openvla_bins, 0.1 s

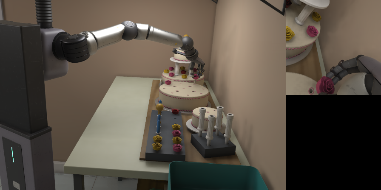R 279 -103 1559, -4 95 32, 83 -15 54, 24, tips 13 21 104, 20 58 105, 5 57 105, -8 36 47. Base. Camera 547, 3 -95 -32

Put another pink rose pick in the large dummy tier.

128 131 129 128 128 128 30 128 128 128 128 128 128 128 128 128 128 128 128 128 128 128
